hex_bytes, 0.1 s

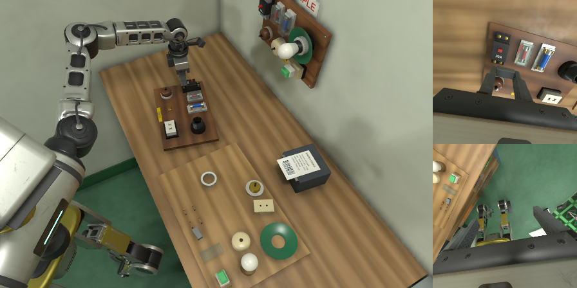R -153 602 -12, 0 100 0, -22 0 -98, 110. L -136 836 881, 0 100 0, 24 0 -97, 33. Base. Camera 933, -1 82 57, 100 1 0

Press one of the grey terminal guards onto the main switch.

8008008008008008000008057D085880980380EFF0800800800
